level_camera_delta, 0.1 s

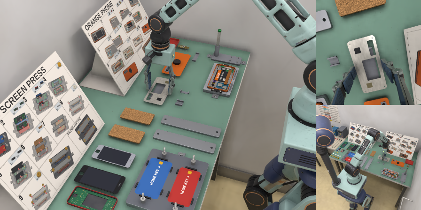R 24 909 1182, 1 100 0, -95 0 32, 73. Base. Camera 933, 1 64 76, 100 -2 0

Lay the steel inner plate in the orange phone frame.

R500496500500500500495
